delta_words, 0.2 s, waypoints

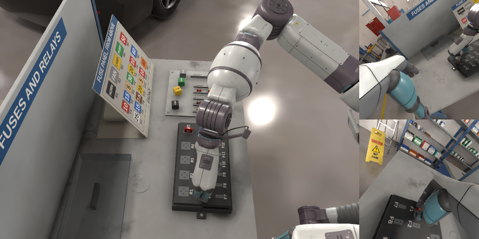R 88 843 401, -1 100 -3, -30 -3 -95, 0, tips 21 44 152, 24 73 154, 9 54 81. L 244 617 155, 0 100 0, 100 0 -4, 119, tips 22 14 152, 30 -130 154, 6 -130 154. Camera 905, 1 77 63, 100 -1 0

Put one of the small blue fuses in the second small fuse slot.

R up 31 away 13 tipaway 0 open 2t501497501i499502501m500500509 L right 0
